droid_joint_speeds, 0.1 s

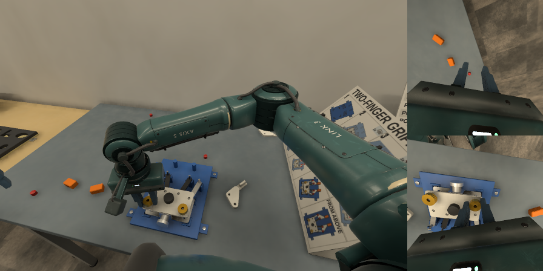R joints 88 7 -96 99 -93 84 -80, 368 51 68, 0 0 -100, 14 99 0, 25. L joints 97 69 -88 105 -85 97 -115, 430 349 171, 0 0 -100, -48 88 0, 31. Torso joints 346. Base. Head -17 40. Camera 110 -25 483, 73 -22 -64, -29 -96 0

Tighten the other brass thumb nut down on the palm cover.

[-0.02, 0.00, 0.03, 0.01, -0.02, 0.02, 2.26, 0.86, 0.01, 0.00, 0.00, -0.01, 0.01, 0.01, 0.00, 0.72, -0.004, 0.000, 0.000, 0.00, 0.00, 0.00]
